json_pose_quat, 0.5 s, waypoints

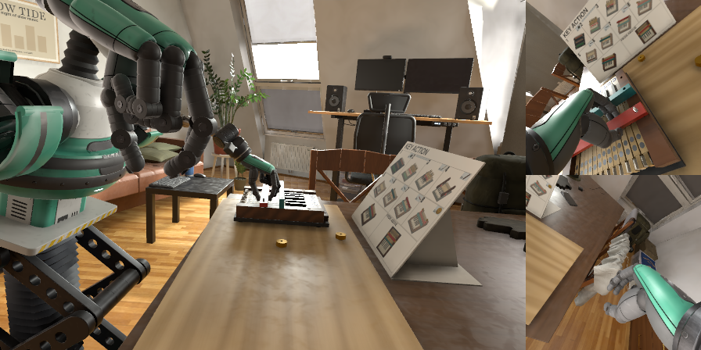R 419 -384 303, 1 0 -100, 100 -1 1, 22, tips 15 28 124, 24 65 125, 6 65 125, -10 40 66, -22 39 59. L 427 365 76, 12 4 -99, -98 -12 -13, 19, tips 14 -28 124, 22 -61 125, 6 -62 125, -10 -43 56, -22 -41 51. Base. Camera 545 -659 352, -12 97 -20, 99 14 5
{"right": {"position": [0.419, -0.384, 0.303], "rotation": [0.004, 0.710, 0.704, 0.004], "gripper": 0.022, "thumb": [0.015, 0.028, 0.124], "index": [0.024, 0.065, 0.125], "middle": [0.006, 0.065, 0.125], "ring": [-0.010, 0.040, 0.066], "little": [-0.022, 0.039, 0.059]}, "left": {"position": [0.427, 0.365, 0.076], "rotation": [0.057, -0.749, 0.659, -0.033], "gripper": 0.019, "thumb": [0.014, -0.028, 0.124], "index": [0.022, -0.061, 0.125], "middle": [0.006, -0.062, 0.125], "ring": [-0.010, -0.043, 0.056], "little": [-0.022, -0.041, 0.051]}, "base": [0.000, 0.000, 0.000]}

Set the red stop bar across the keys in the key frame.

{"right": {"position": [0.420, -0.383, 0.304], "rotation": [0.004, 0.710, 0.704, 0.007], "gripper": 0.023, "thumb": [0.014, 0.028, 0.124], "little": [-0.021, 0.039, 0.059]}, "left": {"position": [0.427, 0.366, 0.072], "rotation": [0.060, -0.752, 0.655, -0.033], "gripper": 0.005, "thumb": [0.017, -0.048, 0.118], "index": [0.021, -0.050, 0.121], "middle": [0.005, -0.053, 0.121], "ring": [-0.010, -0.043, 0.055], "little": [-0.021, -0.041, 0.052]}, "base": [0.000, 0.000, 0.001]}
